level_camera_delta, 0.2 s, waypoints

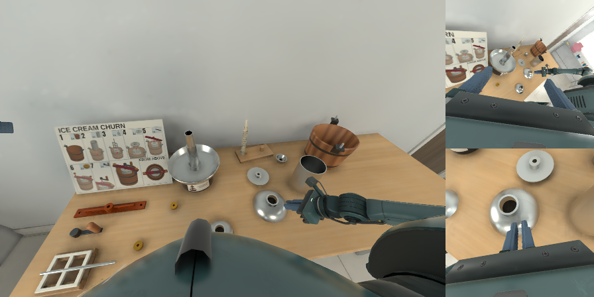R 256 557 263, -45 79 41, 68 1 73, 9. L -369 141 192, 70 46 55, 72 -38 -58, 110. Base. Head -8 44. Camera 1414, 0 69 72, 100 0 0

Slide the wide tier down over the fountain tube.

R467467511501501500558 L500501500 B501500500 E502499
